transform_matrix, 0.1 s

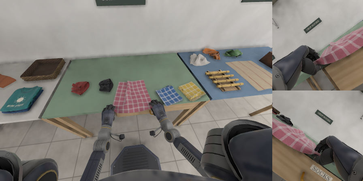R 417 -159 801, 74 17 -65, 64 14 76, 11, tips 16 35 123, 21 61 125, 4 62 124, -13 67 121, -28 60 109. L 416 116 801, 75 -10 -65, -64 9 -76, 13, tips 16 -36 122, 21 -63 125, 5 -64 124, -13 -67 121, -28 -62 110. Base. Camera 105 -9 1408, 61 -7 -79, -12 -99 0
right matrix: -0.222 0.637 0.739 0.417 0.975 0.142 0.170 -0.159 0.003 0.758 -0.652 0.801; gripper: 0.011; thumb: 0.016 0.035 0.123; index: 0.021 0.061 0.125; middle: 0.004 0.062 0.124; ring: -0.013 0.067 0.121; little: -0.028 0.060 0.109
left matrix: -0.140 -0.641 0.755 0.416 -0.990 0.094 -0.104 0.116 -0.004 -0.762 -0.648 0.801; gripper: 0.013; thumb: 0.016 -0.036 0.122; index: 0.021 -0.063 0.125; middle: 0.005 -0.064 0.124; ring: -0.013 -0.067 0.121; little: -0.028 -0.062 0.110
base: 0.000 0.000 0.000

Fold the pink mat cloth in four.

right matrix: -0.222 0.584 0.781 0.416 0.975 0.135 0.177 -0.159 -0.002 0.801 -0.599 0.806; gripper: 0.009; thumb: 0.016 0.036 0.123; index: 0.021 0.059 0.124; ring: -0.013 0.068 0.121
left matrix: -0.140 -0.585 0.799 0.415 -0.990 0.088 -0.109 0.116 -0.006 -0.806 -0.592 0.807; gripper: 0.011; thumb: 0.015 -0.036 0.122; index: 0.021 -0.061 0.124; middle: 0.005 -0.063 0.124; little: -0.027 -0.062 0.110
